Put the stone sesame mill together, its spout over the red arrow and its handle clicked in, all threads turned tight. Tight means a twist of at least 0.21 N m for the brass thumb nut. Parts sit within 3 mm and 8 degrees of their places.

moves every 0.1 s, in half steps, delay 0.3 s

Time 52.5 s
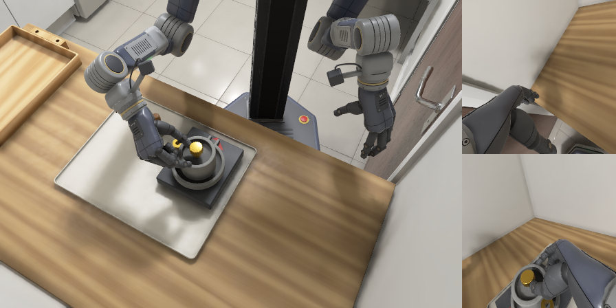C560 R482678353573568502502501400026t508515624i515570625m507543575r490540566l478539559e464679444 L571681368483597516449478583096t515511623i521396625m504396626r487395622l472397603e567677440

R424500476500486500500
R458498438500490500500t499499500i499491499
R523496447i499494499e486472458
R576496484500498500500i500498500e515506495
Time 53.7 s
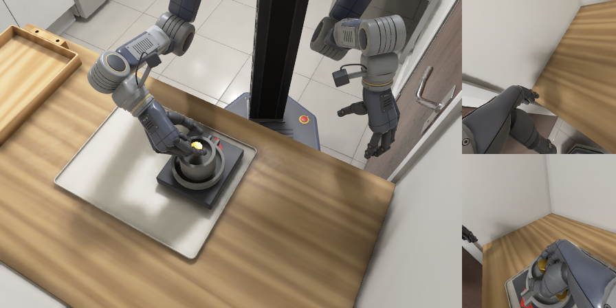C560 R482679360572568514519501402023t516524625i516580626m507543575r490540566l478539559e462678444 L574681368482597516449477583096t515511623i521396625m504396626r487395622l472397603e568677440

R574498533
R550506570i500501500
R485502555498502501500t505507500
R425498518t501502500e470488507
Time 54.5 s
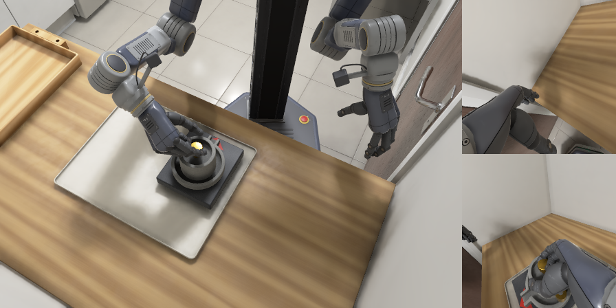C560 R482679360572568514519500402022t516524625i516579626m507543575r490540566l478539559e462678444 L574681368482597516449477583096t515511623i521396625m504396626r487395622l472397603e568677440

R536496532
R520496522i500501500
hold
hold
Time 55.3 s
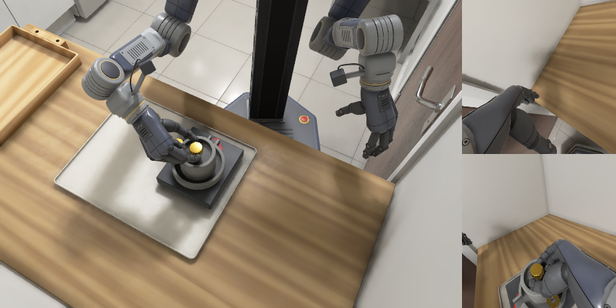C560 R482679356572568513518500402019t515523625i515570626m507543575r490540566l478539559e461677442 L573681368482597516449477583096t515511623i521396625m504396626r487395622l472397603e568677440

R531500517
R494500557
R448498545
R421498504
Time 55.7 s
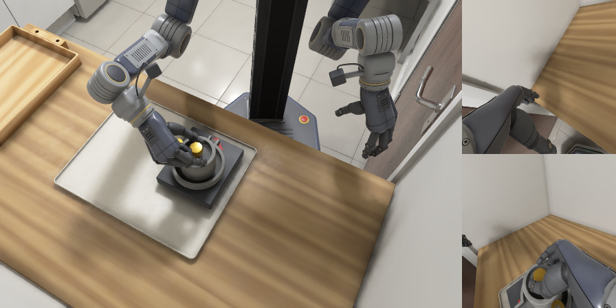C560 R487679354572568514518500402021t515521625i515570626m507543575r490540566l478539559e463677442 L573681368482597516449477583096t515511623i521396625m504396626r487395622l472397603e568677440

R440500457i500492499
R487500436i500487498
R550498459i500496499
R583496501i500499500e525518511
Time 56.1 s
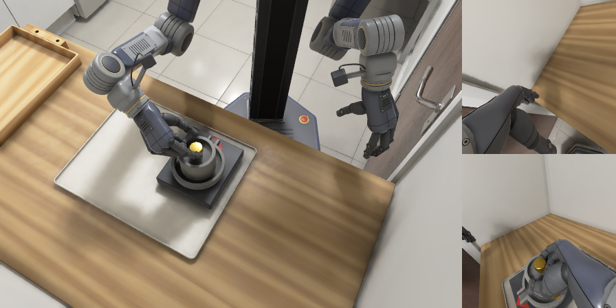C560 R477679358572568513518500402022t515523625i515576626m507543575r490540566l478539559e460675441 L573681368482597516449477583096t515511623i521396625m504396626r487395622l472397603e568677440

R566500550i500501500e525534542
R533508575t514506501
R467500543
R424498501t502500500
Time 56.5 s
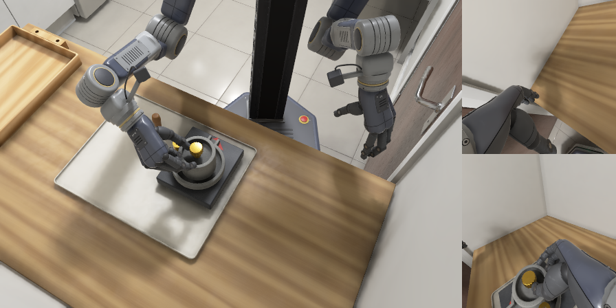C560 R481678352572569512517500401023t503519623i515569625m507543575r490540566l478539559e460675439 L571681368483597516449477583096t515511623i521396625m504396626r487395622l472397603e567677440

R435500456t499499500i499495500
R476500434i499489499
R543498459i500496500
R580496502i500499500
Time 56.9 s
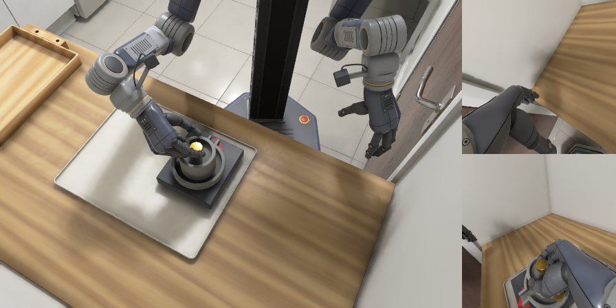C560 R481679359571569514520500402023t517524624i516580626m507543575r490540566l478539559e461678443 L574681368482597516448477583096t515511623i521396625m504396626r487395622l472397603e568677440

R566498550
R538508575t513502502i500501500
R472502545
R424500501t502501500
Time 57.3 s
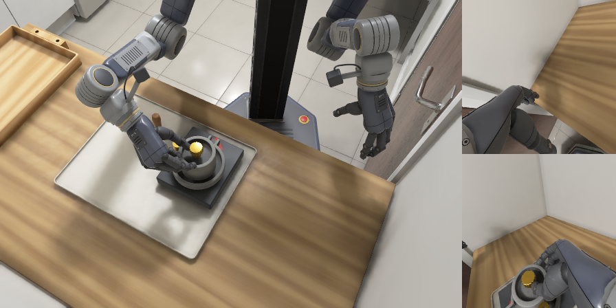C560 R480678351572568512517500401020t504522623i515570626m507543575r490540566l478539559e460675439 L571681368483597516449477583096t515511623i521396625m504396626r487395622l472397603e567677440

R435500456t499500500i499495499e461464465
R473500438i499488499
R517498475i500496499
R538496523i500499500
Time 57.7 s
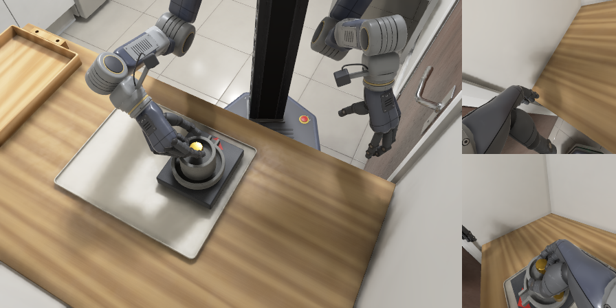C560 R479680358572569514519500402022t516523624i516577626m507543575r490540566l478539559e460675441 L574681368482597516449477583096t515511623i521396625m504396626r487395622l472397603e568677440

R531496532i500501500
hold
hold
hold
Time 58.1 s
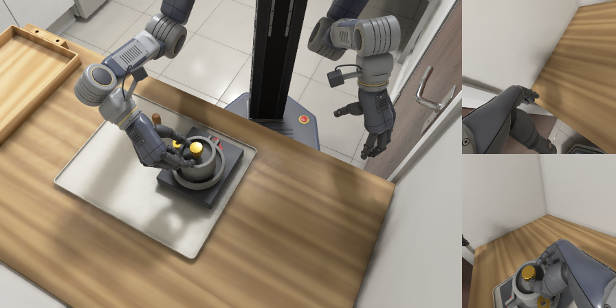C560 R480680354572568513518500402018t515523625i515569625m507543575r490540566l478539559e460676440 L572681367483597516449477583096t515511623i521396625m504396626r487395622l472397603e567677440

hold
R503498503
Rt500506500i500495500
hold
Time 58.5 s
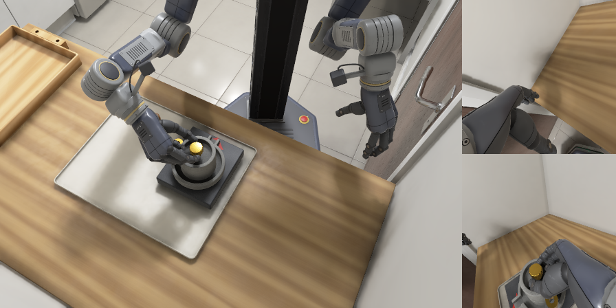C560 R481680356572568513518500402019t515523625i515570625m507543575r490540566l478539559e461676442 L573681368482597516449477583096t515511623i521396625m504396626r487395622l472397603e568677440

Ri500495500
Rt501507498i501493498m500500499
Rt502523492i503477492m500500497r500500498l501501498
Rt504537483i506464483r500500497
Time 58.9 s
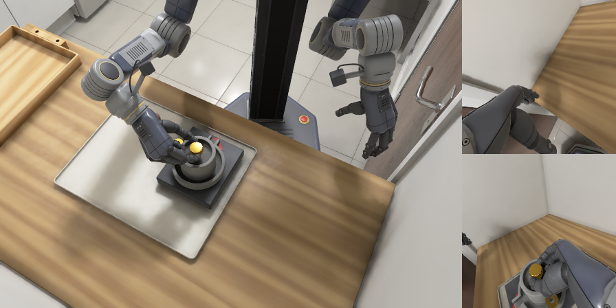C560 R481679356572568513518500402014t515526625i515568626m507543575r490540566l478539559e461677442 L573681368482597516449477583096t515511623i521396625m504396626r487395622l472397603e568677440

Rt505541480i507461480m500500497l501501497
Rt505541480m500500497r500500497
Ri507461479m500500497r500500497l500500498
Rm500500497l500500498
Rm500500497r500500497l500500498
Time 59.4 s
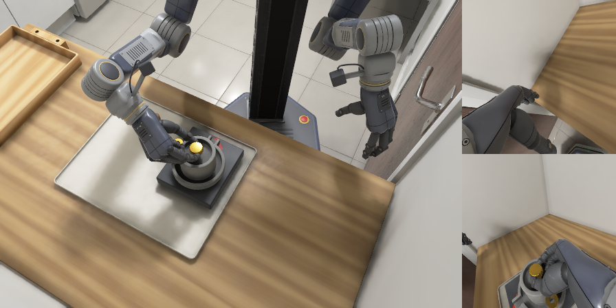C560 R481680356572568513518500402011t515529624i516566625m507543571r490540563l479540557e461677442 L573681368482597516449477583096t515511623i521396625m504396626r487395622l472397603e568677440

R501498502500508500500
R502498504500520500500m500500497r500501497l500501498
R501498506500530500500
R501498506500534500500m500500497r500501498l500501498
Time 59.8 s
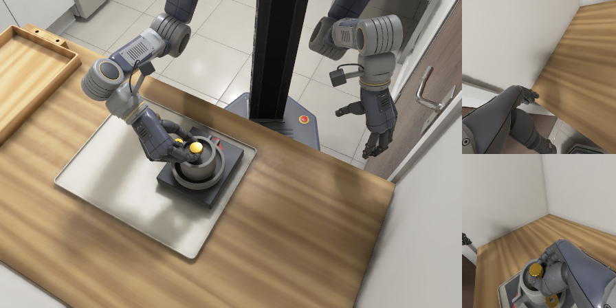C560 R481680356572568513517500401011t515529624i516566625m507543567r490540560l479540554e461677442 L573681368482597516449477583096t515511623i521396625m504396626r487395622l472397603e568677440

R502498504500526500500
R500500500498514501500
Rt509538482i507458478m500501499r500501499l500501499
hold
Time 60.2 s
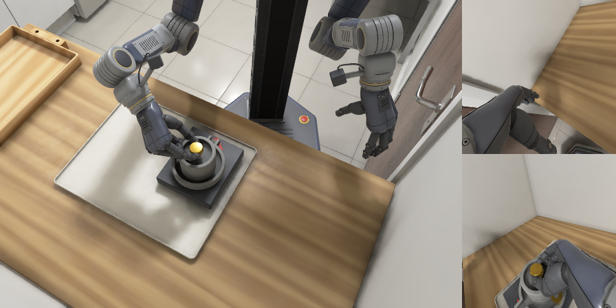C560 R482679356573568498497501400010t512531623i516567625m507544564r490541557l478541552e466681448 L573681368482597516449477583096t515511623i521396625m504396626r487395622l472397603e568677440

hold
R500500500500516500500
R499500503500528500500
R500500504498534501500
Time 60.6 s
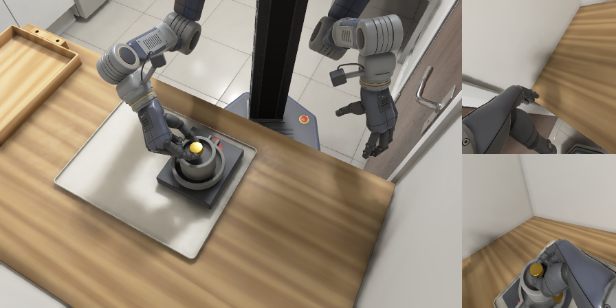C560 R482679356573568496494501400010t513530623i516567626m507544563r490542556l478542551e467682449 L573681368482597516449477583096t515511623i521396625m504396626r487395622l472397603e568677440

R500500504498534501500
R499500503498522501500
Rt511537482m500501500r499501500
hold
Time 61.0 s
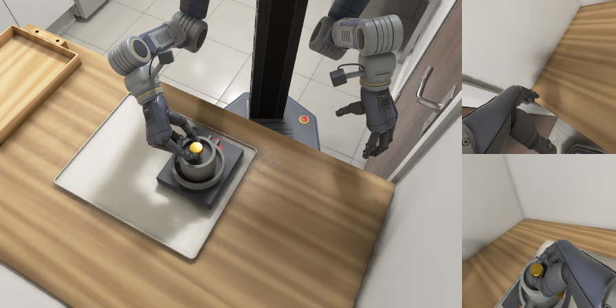C560 R482679357571568483476501403010t512531623i516567626m507544563r490542556l478542551e472684453 L573681368482597516449477583096t515511623i521396625m504396626r487395622l472397603e568677440

hold
R499502503498522501500
R500500504498536501500
R499500503498528501500
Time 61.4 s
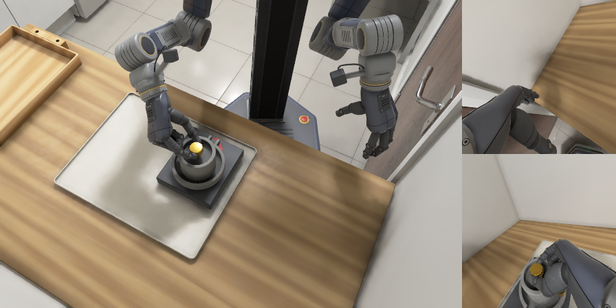C560 R482679357570568479471501404011t512531623i516567626m507545563r490543556l478542551e474686456 L573681368482597516449477583096t515511623i521396625m504396626r487395622l472397603e568677440

R498500501
Rt513537482
hold
R498500501500506500500
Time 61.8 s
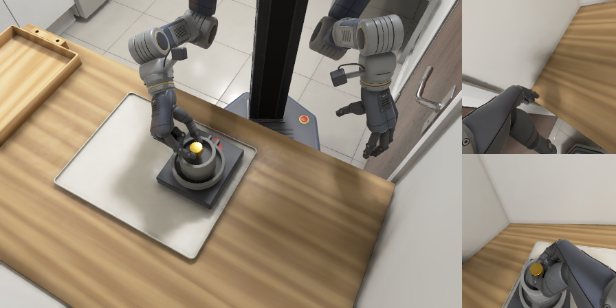C560 R482679357566568468456501410010t511531623i516568626m507545563r490543556l478542551e479687460 L573681368482597516449477583096t515511623i521396625m504396626r487395622l472397603e568677440

R503500501500520500500
R503500503498532501500
R503500503498526501500
hold
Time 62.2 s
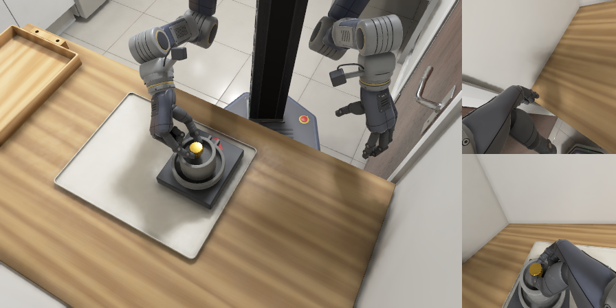C560 R481679357565568467454501411011t513531623i516567626m507545563r490543556l478542551e479687460 L573681368482597516449477583096t515511623i521396625m504396626r487395622l472397603e568677440

hold
hold
Rt510529488i505468486
Rt503511497i501489497
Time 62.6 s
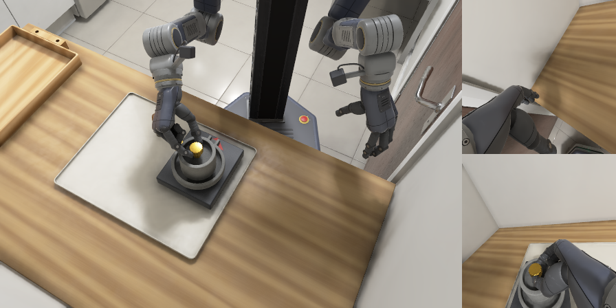C560 R481679357560568458442500418010t512531623i516566626m507545563r490543556l478542551e483688464 L573681368482597516449477583096t515511623i521396625m504396626r487395622l472397603e568677439

Rt500499500i500501500
Rt500499500i500503500
Rt500498500i500504500
Rt501497500i500504500
Rt503492500i500506500m500499505r500499502l501498504
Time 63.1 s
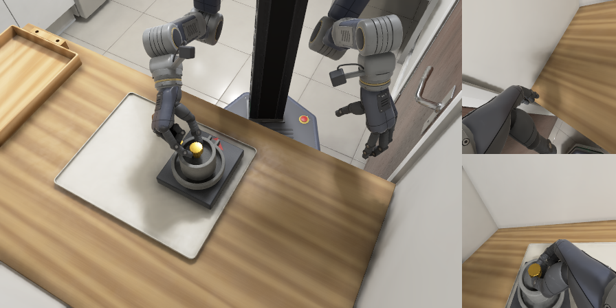C560 R481679357560568457442500419013t512528623i516567626m507545563r490543556l478542551e483688464 L573681368482597516449477583096t515511623i521396625m504396626r487395622l472397603e568677439

Rt504492501i500503500m500498507r500498506l500499503
Rt503495501m500498507r500499504l501498506
Rt501499501m499500506l500499503
Rt500501500m499500504r500500502l500500503
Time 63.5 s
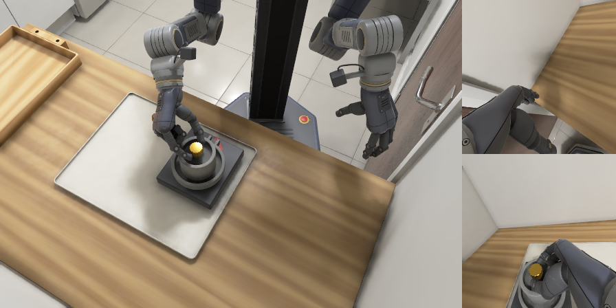C560 R482679357559568457442500419021t513522624i516573626m507545565r490542557l478541553e483688464 L573681368482597516449477583096t515511623i521396625m504396626r487395622l472397603e568677440

Rm500500503l500500502
Ri499500500m500500502r500500502
Rr500500502
R503498501500496500500r500500502l501500501
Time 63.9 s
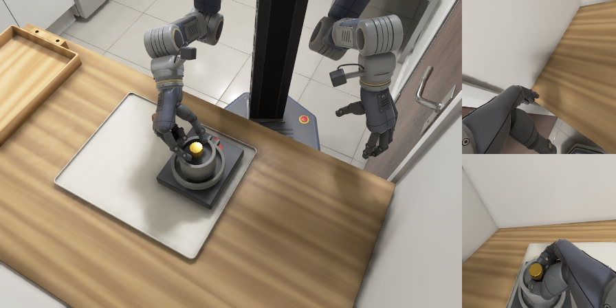C560 R482679357559568457442500419023t515520624i516573626m506543573r490541562l478540557e483688464 L573681368482597516449477583096t515511623i521396625m504396626r487395622l472397603e568677440

R502498499500478500500r500500502l501500501
R499498498500460500500
R497496499498470501500r500499501l500499501
R498498501498488501500
R502498504500498500500r500499501
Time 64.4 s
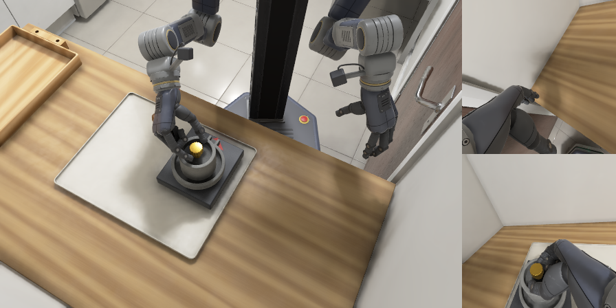C560 R482679357564568464451500413023t515520624i515574626m506543574r490541565l479540559e482688462 L573681368482597516449477583096t515511623i521396625m504396626r487395622l472397603e568677440

hold
Rt500504500i500495500
Rt500505500i500494500
Ri500494500
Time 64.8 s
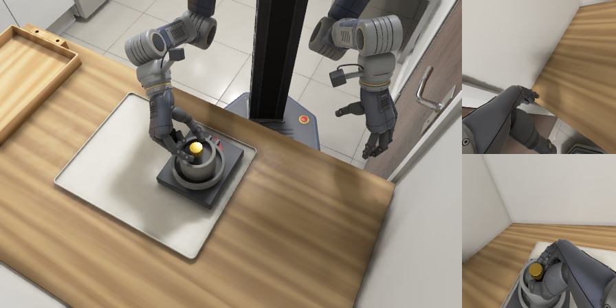C560 R482679357567568471460500409023t515520624i515574626m506543574r490540566l478539560e478687459 L573681368482597516449477583096t515511623i521396625m504396626r487395622l472397603e568677440

Rt500504500i500494500
Rt500504500i500499500
Rt500504500
Rt500501500
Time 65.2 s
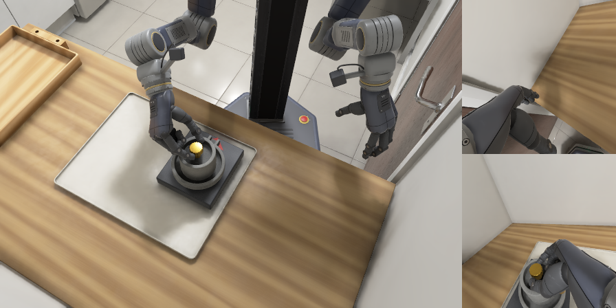C560 R482679357567568470459500409016t515525624i515569626m506543574r490540566l478539560e478687459 L573681368482597516449477583096t515511623i521396625m504396626r487395622l472397603e568677440

Rt501514496i502481495m500500499r500500499l501501499
Rt503529489i506466486m500500497r500500497l501500497
R503500501t505539481i509457478
Rt505539481m500500497r500500497l501500497
Rm500500497r500500497l501501497
Rm500500497
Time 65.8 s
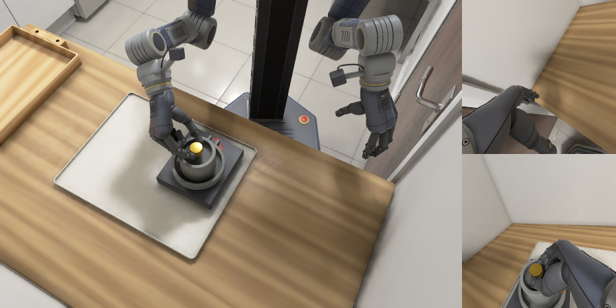C560 R482679357567568470459500409012t515529624i515567626m506543573r490540565l479539559e478687459 L573681368482597516449477583096t515511623i521396625m504396626r487395622l472397603e568677440

Ri509458478m500500497r500500497l500500498
Rm500500497r500501497l500500498
R503498501500502500500
R503500503500514500500m500500497r500501498l500501498
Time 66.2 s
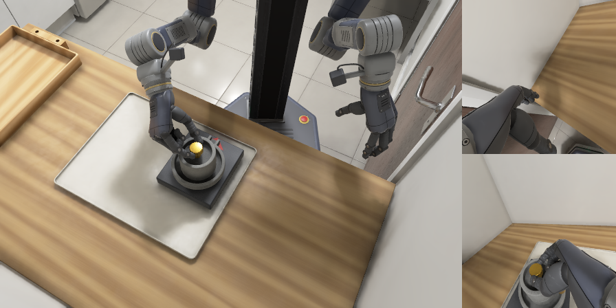C560 R482679357567568470459500409010t515530624i515566625m506544568r490540560l479540554e478687459 L573681368482597516449477583096t515511623i521396625m504396626r487395622l472397603e568677440

R504500505500526500500
R504500505500532500500
R504500505500530500500m500501498r500501499l500501499
R502500504500520500500
hold
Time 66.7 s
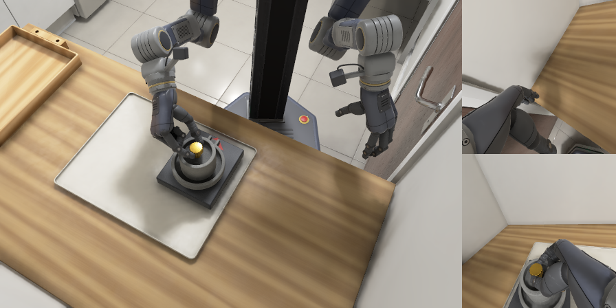C560 R482679357564568464451500413010t514530624i515567625m506544565r490541558l479540552e481688461 L573681368482597516449477583096t515511623i521396625m504396626r487395622l472397603e568677440

Rt509535483i508456476r500501499
hold
R498500501498506501500
R501500502499520503500
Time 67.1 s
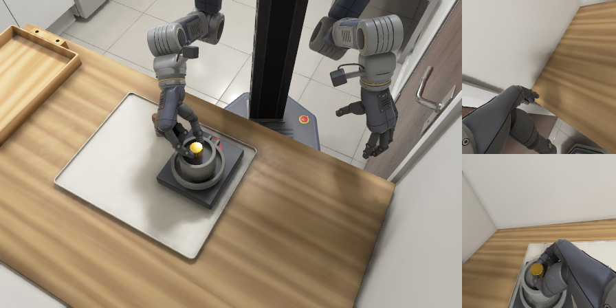C560 R482679357559568456440501420010t511532623i515568626m506545563r490542557l478541551e484688464 L573681368482597516449477583096t515511623i521396625m504396626r487395622l472397603e568677440

R502500504501532502500
R501500502498526501500t510535483i507456476r499501499
Rt512534484i507456477
hold
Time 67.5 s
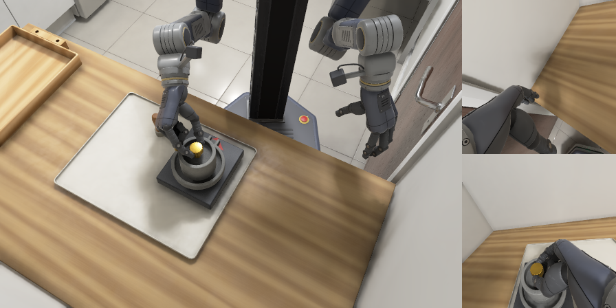C560 R482679357555568452433501426009t511532622i517568626m506545563r490542556l478541551e485689465 L573681368482597516449477583096t515511623i521396625m504396626r487395622l472397603e568677440

hold
Rt507518494i502475492
Rt500501500i501500500
Rt500499500i501502500
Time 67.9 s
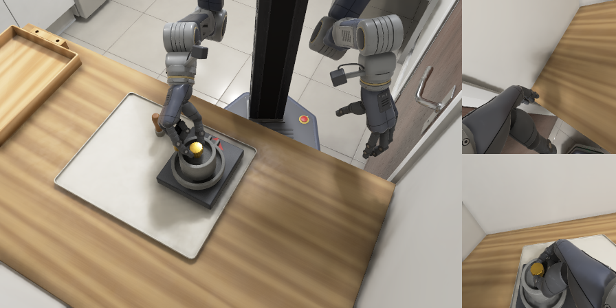C560 R483679357552568448428501430009t510533622i516569626m506545563r490543556l478541551e486689467 L573681368482597516449477583096t515511623i521396625m504396626r487395622l472397603e568677440

R498502501t500498500i501503500
Rt500498500i500504500
Rt502493500i500505499m500499503r500499502l500500502
Rt504491501i499502499m500500506r501497503l501497503
Rt505491502m500500506r500498506l501498505
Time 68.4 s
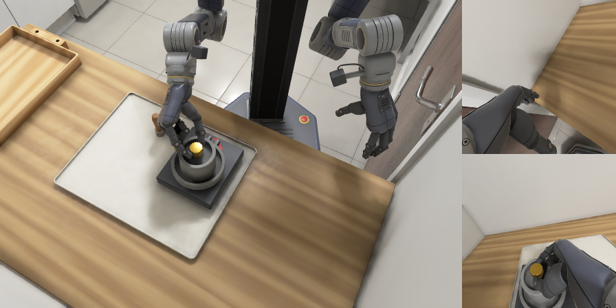C560 R482679357551568447427500431014t510529622i517571626m506545563r490543556l478541551e486689467 L573681368482597516449477583096t515511623i521396625m504396626r487395622l472397603e568677440

Rt503496502i499499500m500500506r500499504l500499503
Rm500499505l500500502
Rm500499504r500500502l500500502
Rm500500503r500500502
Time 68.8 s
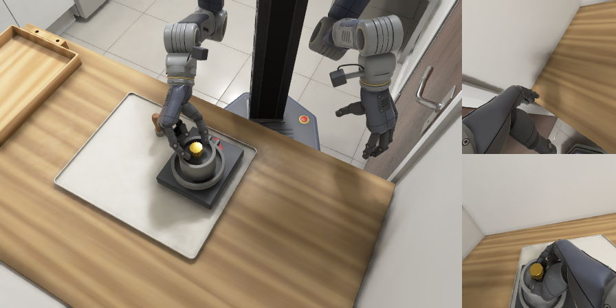C560 R482679357550568447427500431025t514520624i516574625m506544569r490540560l479539555e487689468 L573681368482597516449477583096t515511623i521396625m504396626r487395622l472397603e568677440

R499500498502482499500r500500502l501500502
R498500495502452499500r500500502l501500502
R494496496500448500500r500500502
R496496500498472501500r500500502
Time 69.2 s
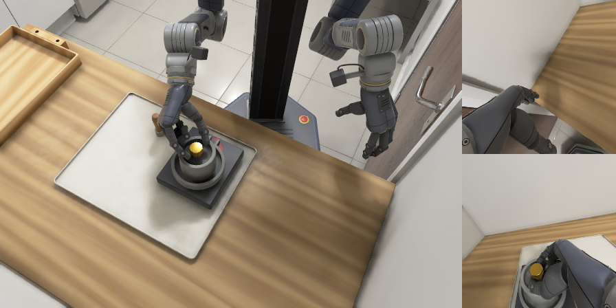C560 R482679357553568450431501428024t514520625i516574626m506543574r490541563l478539558e486689466 L573681368482597516449477583096t515511623i521396625m504396626r487395622l472397603e568677440

Rl500500501
hold
hold
hold
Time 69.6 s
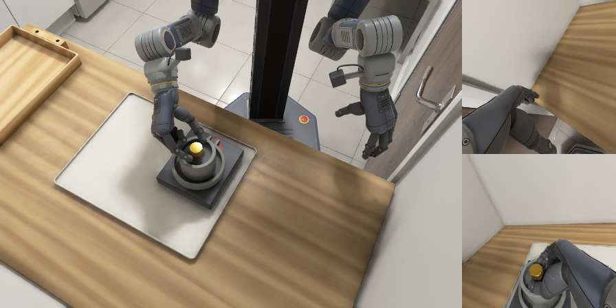C560 R482679356563568464450501413024t514520625i516574626m506544574r490540565l479539559e481688461 L572681367482597516449477583096t515511623i521396625m504396626r487395622l472397603e568677440

R500498500
R498500501499500498500
hold
R501498502
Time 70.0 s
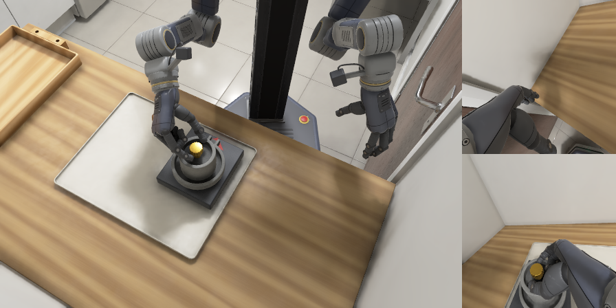C560 R482679357563568463450500414024t514520625i516574626m506544574r490541566l478539560e481688462 L573681368482597516449477583096t515511623i521396625m504396626r487395622l472397603e568677440

hold
hold
Rt501505500i500496500
Rt501506500i500495500
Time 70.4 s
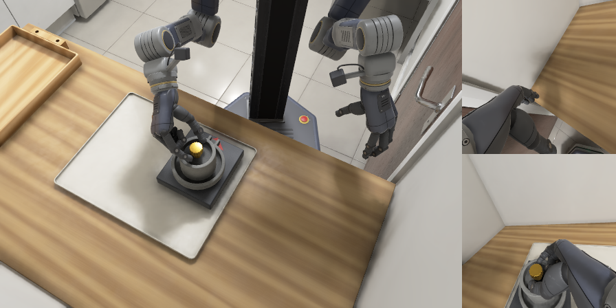C560 R482679356564568463450501414024t514520625i516574626m506544574r490541566l478539560e481688461 L573681368482597516449477583096t515511623i521396625m504396626r487395622l472397603e568677440

Rt500506500i499495500
Rt500506500i499495500
Rt500505500i500495500
Rt500500499i500494500
Rt500509498i501492498
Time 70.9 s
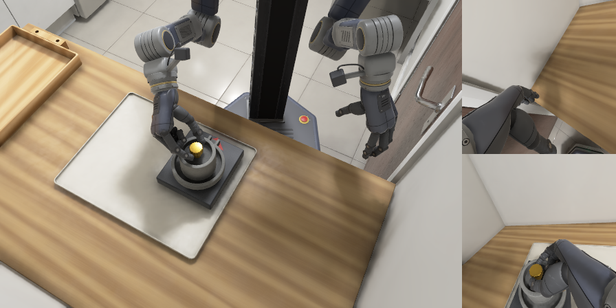C560 R482679356564568463450501414016t515525625i515569626m506544574r490541566l478539560e481688461 L573681368482597516449477583096t515511623i521396625m504396626r487395622l472397603e568677440

Rt502525491i504476491m500500497r500500498l501500498
Rt505540483i507464482r500500497l501500497
Rt506543479i508461479m500500497
Rm500500497r500500497l501500497
Rm500500497r500500497
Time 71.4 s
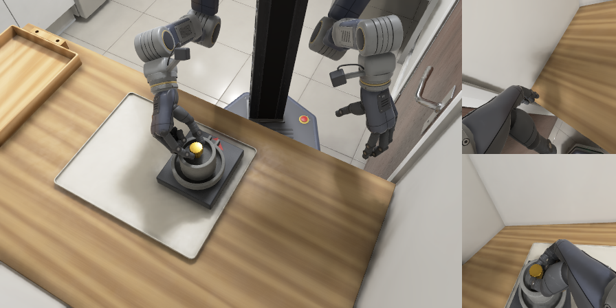C560 R482679356564568463450501414013t515527625i515565625m506544574r490541565l479539559e481688461 L573681368482597516449477583096t515511623i521396625m504396626r487395622l472397603e568677440

Ri508461479m500500497l501500498
Rm500500497r500500497l500500498
hold
R501500502500502500500m500500497r500501497l500500498
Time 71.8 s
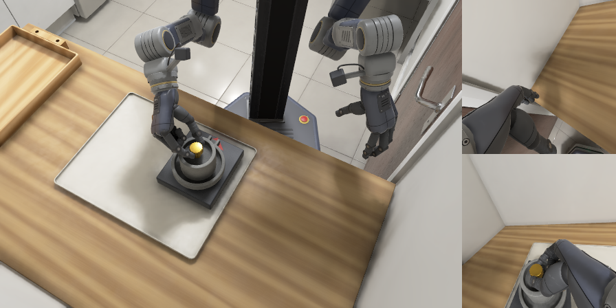C560 R482679356564568463450501414011t515528624i515565625m507544569r490540561l479539556e481688461 L573681368482597516449477583096t515511623i521396625m504396626r487395622l472397603e568677440

R502500504500514500500
R502500505501526502500m500500497l500501498
R504500505501532502500
R504500505500530500500m500501498r500501499l500501499
R502500504500518500500
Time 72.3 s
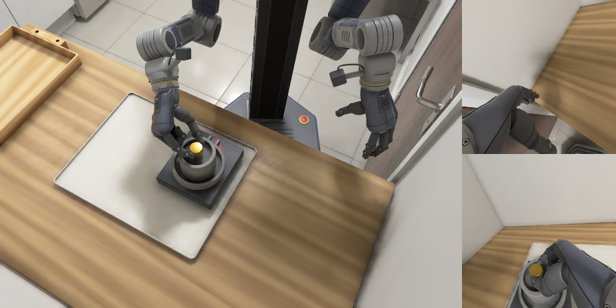C560 R482679357562568461446500416011t515529624i515565625m507544565r490541558l479539553e482688463 L573681368482597516449477583096t515511623i521396625m504396626r487395622l472397603e568677440

R501498502500506500500
Rr499501499l500501499
hold
R501500502500502500500
